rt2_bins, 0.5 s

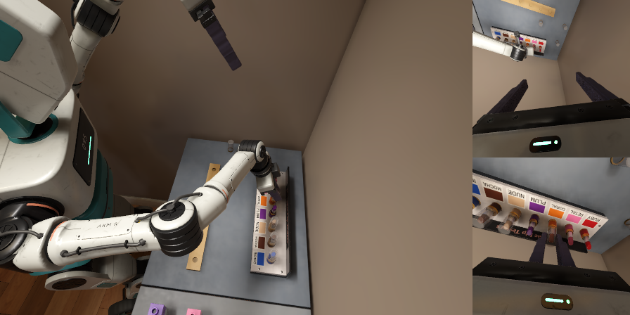R 676 -137 96, 42 -10 -90, 24 97 0, 24. L 533 39 550, 50 0 -87, 0 100 0, 128. Base. Camera 383 -514 858, 21 58 -79, 96 -28 5

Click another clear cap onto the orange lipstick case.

0 128 128 123 128 129 128 179 128 128 128 128 128 128 0 128 128 128
